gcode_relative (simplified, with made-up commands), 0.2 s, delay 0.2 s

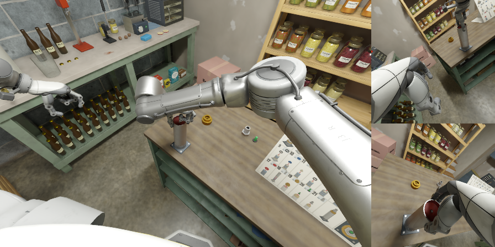R 555 176 188, 0 1 -100, 60 -80 -1, 54, tips 12 11 134, 26 81 135, 7 81 135, -11 45 61. L 434 601 252, -4 -6 -100, -86 50 0, 37, tips 13 -14 128, 16 -88 129, 7 -47 80, -11 -43 71. Base. Camera 129 29 707, 62 18 -76, 28 -96 0

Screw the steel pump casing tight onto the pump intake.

T1 G91 G1 X0.4 Y-0.5 Z0.5 A-0.2 B0.0 C-0.3 S56.7
T1 M100 (index) 0.2 1.4 0.0
T1 M100 (middle) 0.1 1.3 0.1
T2 G91 G1 X-0.3 Y-0.5 Z0.4
